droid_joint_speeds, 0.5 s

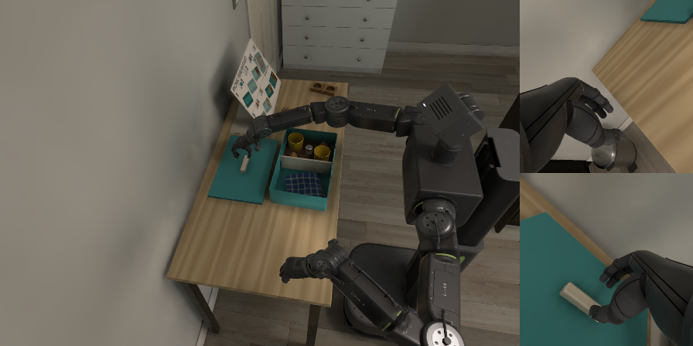R joints 85 20 -93 40 73 -49 29, 747 -198 86, 0 0 -100, 100 -1 0, 35, tips 13 15 104, 20 64 105, 6 63 105, -8 33 56, -18 33 50. L joints 69 90 -61 127 76 -64 33, 444 339 188, 0 0 -100, -99 14 0, 26, tips 13 -20 105, 18 -58 106, 4 -58 105, -11 -58 102, -23 -60 92. Torso joints 669. Base. Camera 388 784 1229, 18 -61 -77, -98 -20 -7

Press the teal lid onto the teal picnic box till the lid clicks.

[-0.07, -0.03, 0.00, -0.07, -0.01, 0.07, -0.02, 0.56, 0.000, 0.000, 0.000, 0.000, 0.000, 0.000, 0.000, 0.000, 0.000, 0.000, 0.000, 0.000, 0.000, 0.000, 0.000, 0.00, 0.00, 0.00, 0.00, 0.00, 0.00, 0.00, 0.68, 0.000, 0.000, 0.000, 0.000, 0.000, 0.000, 0.000, 0.000, 0.000, 0.000, 0.000, 0.000, 0.000, 0.000, 0.000, 0.000, 0.000, 0.000, 0.000]
